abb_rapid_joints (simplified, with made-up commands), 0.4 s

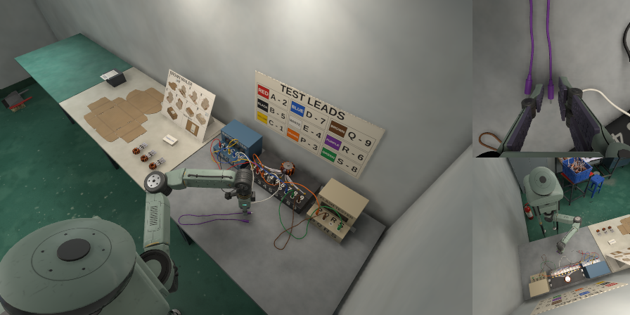R joints -58 100 79 111 -103 -96 -8, 678 8 40, 0 0 -100, 73 68 1, 24. Torso joints 601. Base. Camera 262 -396 1122, 44 46 -77, 69 -73 -4
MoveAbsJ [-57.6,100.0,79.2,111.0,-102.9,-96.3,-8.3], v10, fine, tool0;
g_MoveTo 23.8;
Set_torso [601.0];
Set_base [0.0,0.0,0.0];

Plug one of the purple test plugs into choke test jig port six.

MoveAbsJ [-58.3,98.8,81.4,112.3,-101.3,-94.3,-8.9], v60, fine, tool0;
g_MoveTo 17.5;
Set_base [-0.1,0.0,0.0];
